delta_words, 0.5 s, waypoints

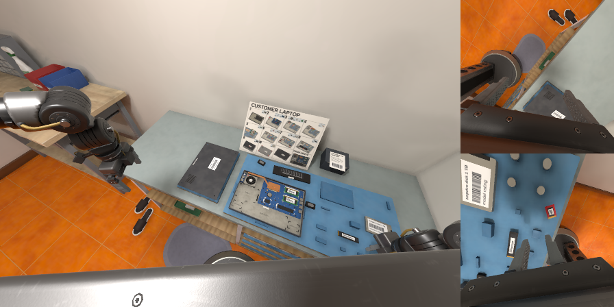R 525 678 59, 0 100 0, 8 0 -100, 32. L -368 492 297, 0 100 0, -5 0 100, 110. Base. Camera 1583, 0 78 63, 100 1 0

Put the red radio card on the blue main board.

R right 41 down 18 near 39 ccw 4 L right 1 B500500500
